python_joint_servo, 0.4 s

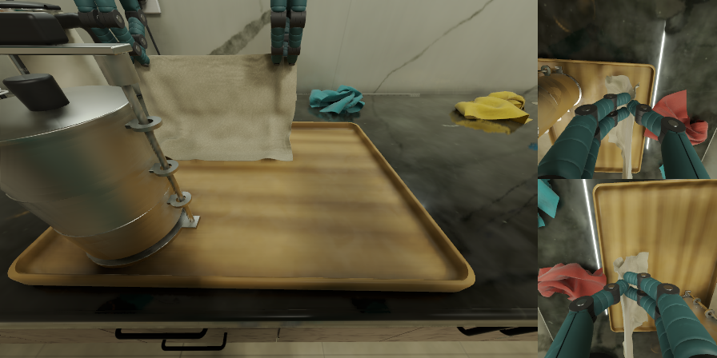R joints 95 30 -67 72 90 -96 -119, 515 -23 1012, 0 -1 -100, -100 0 0, 0, tips 0 -7 145, 12 3 146, -12 2 146. L joints 92 57 -73 86 -83 91 48, 517 200 1011, 0 -1 -100, 100 -1 0, 0, tips 0 8 146, 12 -4 147, -12 -3 147. Torso joints 487. Base. Head 0 42. Camera 192 0 1050, 74 0 -67, 0 -100 0
right.servo_j([1.663, 0.523, -1.170, 1.254, 1.564, -1.683, -2.070])
right.gripper.move(0.000)
right.move_thumb(0.000, -0.007, 0.145)
right.move_index(0.012, 0.003, 0.146)
right.move_middle(-0.012, 0.002, 0.146)
left.servo_j([1.601, 0.988, -1.269, 1.498, -1.453, 1.581, 0.836])
left.gripper.move(0.000)
left.move_thumb(0.000, 0.008, 0.146)
left.move_index(0.012, -0.004, 0.147)
left.move_middle(-0.012, -0.003, 0.147)
torso.move(0.487)
base.move(0.000, 0.000, 0.000)
head.move(-0.001, 0.734)

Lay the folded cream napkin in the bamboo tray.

right.servo_j([1.653, 0.459, -1.219, 1.083, 1.542, -1.619, -2.185])
right.move_thumb(0.000, 0.014, 0.134)
right.move_index(0.012, -0.012, 0.138)
right.move_middle(-0.012, -0.014, 0.138)
left.servo_j([1.573, 0.903, -1.293, 1.341, -1.496, 1.538, 0.751])
left.move_thumb(0.000, -0.015, 0.133)
left.move_index(0.012, 0.013, 0.138)
left.move_middle(-0.012, 0.015, 0.137)
